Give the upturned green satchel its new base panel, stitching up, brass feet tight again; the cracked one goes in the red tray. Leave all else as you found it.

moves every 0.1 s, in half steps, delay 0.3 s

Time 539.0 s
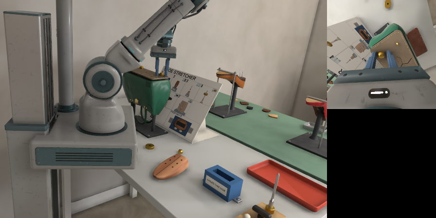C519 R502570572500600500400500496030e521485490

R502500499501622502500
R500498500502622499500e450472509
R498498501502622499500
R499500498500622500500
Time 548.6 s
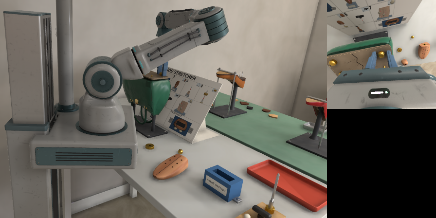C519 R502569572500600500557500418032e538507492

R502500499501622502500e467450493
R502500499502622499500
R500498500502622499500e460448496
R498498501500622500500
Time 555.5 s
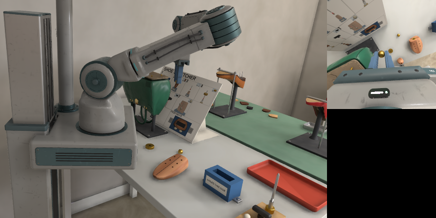C519 R521573548500600500518500402018e541507463

R541600444500602500500e501512470
R542604443502602499500e505518473
R543608445501600497500e509528479
R541608446499596498500e515538484
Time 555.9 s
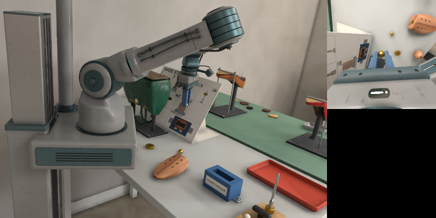C519 R531594536500600500446499416018e541508453

R535606452500586500500e517546489
R528600461500572500500e520550490
R517582476500548500500
R508560488499528498500
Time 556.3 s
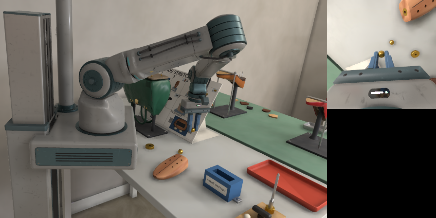C519 R540617525500600500404500473018e543514449

R502540495
R500526500
R500512500
hold
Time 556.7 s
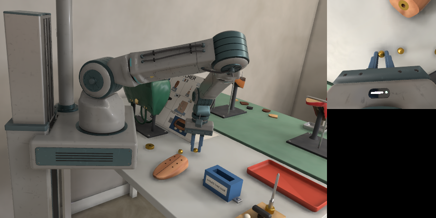C519 R544634519499600500401499510018e547523448

hold
R500500500
hold
hold
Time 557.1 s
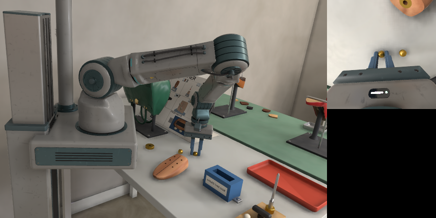C519 R544638519500600500401500513018e547525449

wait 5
R500500500500500500515
hold
hold
hold
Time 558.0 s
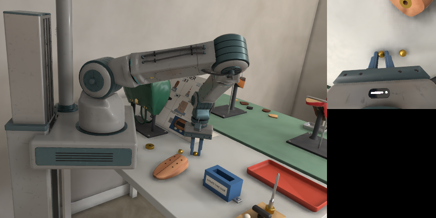C519 R544638519500600499401500513018e547525449

R500496500
R500484500500502500500
R498466501500506500500
R496444506500516500500
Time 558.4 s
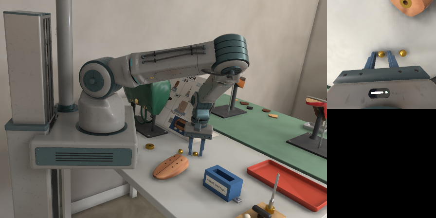C519 R544638519500600499401500513033e547525449

R490426512500526500500e480450493
R480406525502540499500e474438499
R470394535500550500500e468428512
R463390544501556502500e464422522
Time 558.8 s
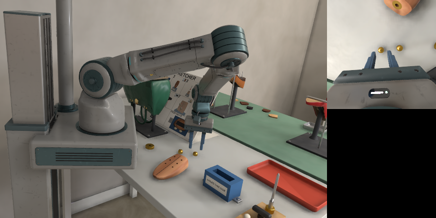C519 R543629520500600499402500521033e545519449

R457394549501558502500e460424530
R454398552500562500500e458426535
R453400556500564500500e454430541
R451404562501566502500e451432545
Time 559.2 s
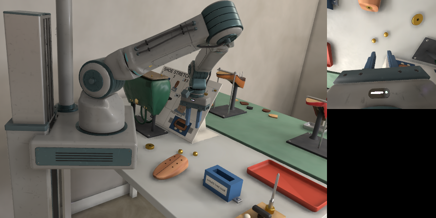C519 R537607527500600500416500555033e539505451

R450408564501566502500e448436550
R447412568500568500500e445442553
R444414573500570500500e442446556
R441420576502570499500e442452561
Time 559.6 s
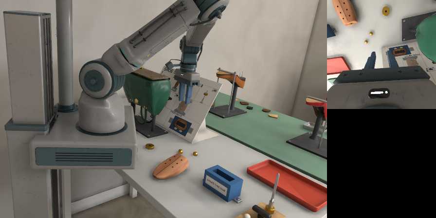C519 R526586539500600500451500587033e529489459

R438424579502568499500
R436432580501568502500
R434438585501568502500e449478569
R433446588502566499500e458488574
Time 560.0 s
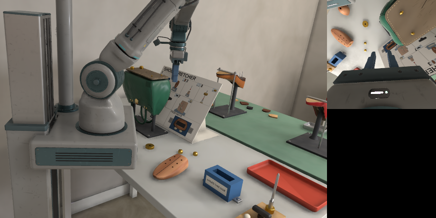C519 R516570553500600500494500600033e516477471

R430456591502564499500e464496578
R427468594502562499500e468506585
R426482599502560499500e470518591
R426502597503556501500e472528594
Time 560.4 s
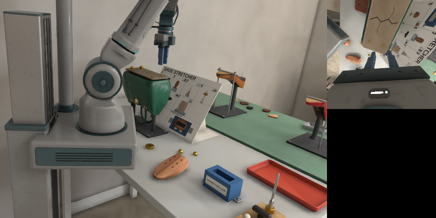C519 R500555573500600500547500588033e505472486

R428522592501552502500e474534594
R441542576500542500500e467528581
R457552555502530499500e457518561
R477550528502516499500e463506533
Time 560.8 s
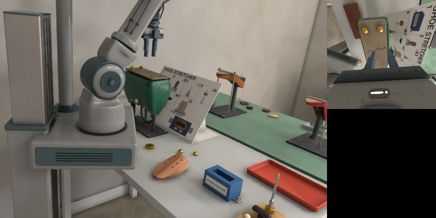C519 R484553593500600500580501561033e499475506

R495538508e478500515
R502522499e491496504
hold
hold
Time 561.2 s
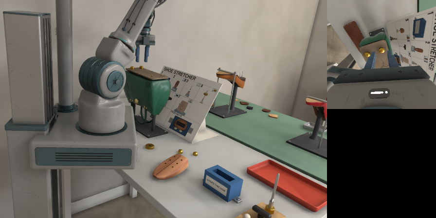C519 R476563603500600499590501544033e491480520

hold
hold
R502500499
R502510499
R502520499e493500503
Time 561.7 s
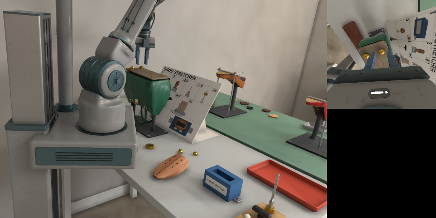C519 R476565603500600499590500545033e490479520

R500524500e489500504
R497518499502500499500e491500504
R499510498e496500501
Re498498501
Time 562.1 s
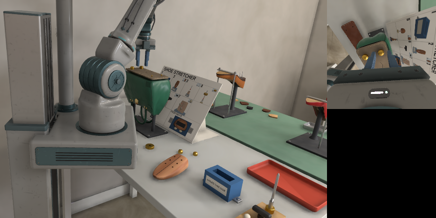C519 R477568603500600499590500544033e490480521

R500500500
hold
R500500500500492500467
R500500500500450500500
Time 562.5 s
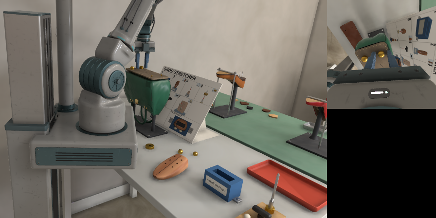C519 R477570603500600500590500544033e488479521

R500500500500404500500
R502500499499382498500e537520501
R502500499499378498500
R502500499498378501500
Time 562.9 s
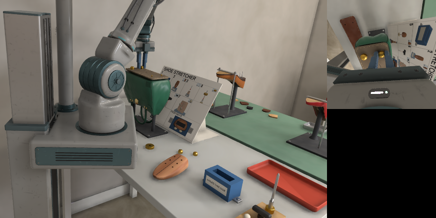C519 R476570603500600500582500557019e489480521

R500500500498378501500e538524505
R500500500497378499500
R500500500499378498500e538530505
R500502500499378498500
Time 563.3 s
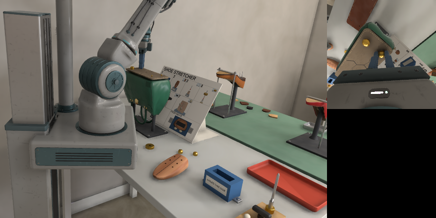C519 R476570603500600500497500600018e497484521

R500502500498378501500
R500502500497378499500e535536508
R500502500497378499500
R500502500500378500500
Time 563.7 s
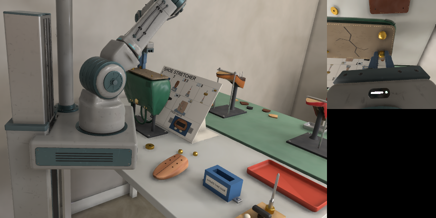C519 R477570603500600500428500569018e505489522

R500502500500378500500e531538509
R500502500499378498500
R500502500499378498500e526540512
R500502500499378498500
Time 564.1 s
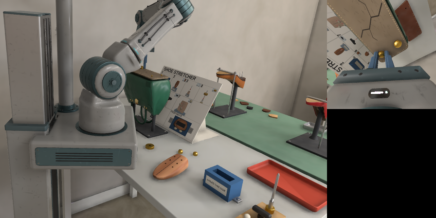C519 R477570603500600500403500476018e511496523

R500502500498378501500e521538509
R500502500498378501500
R500502500500376500500e517538511
R500502500499376498500
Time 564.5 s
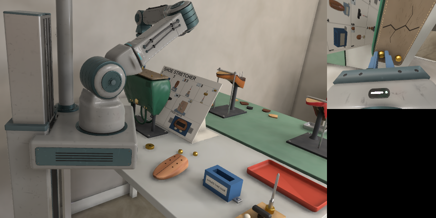C519 R477569603500600500458500409018e517504524

R500502500499378498500e513538512
R498502501497378499500
R500502500498394501515e510530509
R500502500500478500512
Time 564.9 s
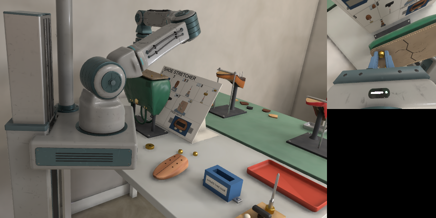C519 R477569603500600500546500411018e521511526

R500502500500568500500e495486498
R497500499500612500500
R497500499501622502500e488468492
R499498498500622500500
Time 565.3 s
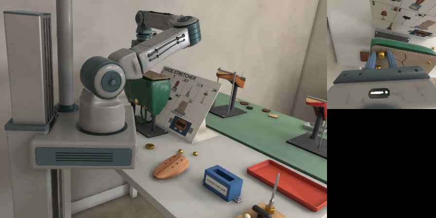C519 R477570603500600500577500436030e523516527

R502498499500622500500e484466491
R500498500502622499500
R500500500502622499500e482468492
R499498498501622502500
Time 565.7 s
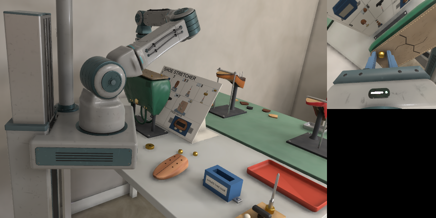C519 R477570603500600500500500400030e520510526

R500500500501622502500e480468493
R500498500501622502500
R500500500500622500500e473464491
R499500498500622500500
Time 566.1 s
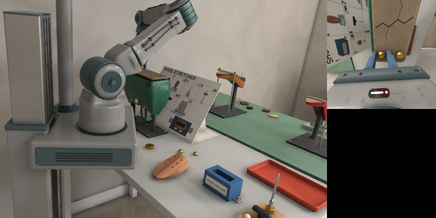C519 R477570603500600500422500438030e516502524

R500500500500622500500e470468494
R500498500503622501500
R500498500503622501500e467470493
R501498497500622500500
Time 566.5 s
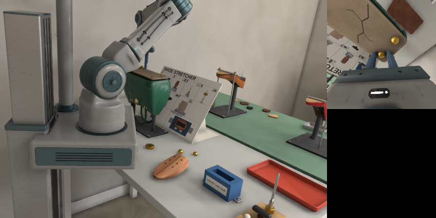C519 R477570603500600500402500522030e510495523

R500498500500622500500e467474498
R500498500503622501500
R500500500503622501500
R499500498500622500500e463478499
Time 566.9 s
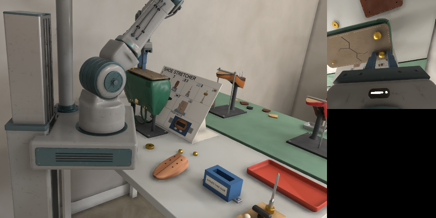C519 R477570603500600500447500584030e503488522

R500498500500622500500
R502498499501622502500
R500498500503614501500e467484498
R500500500502572499500
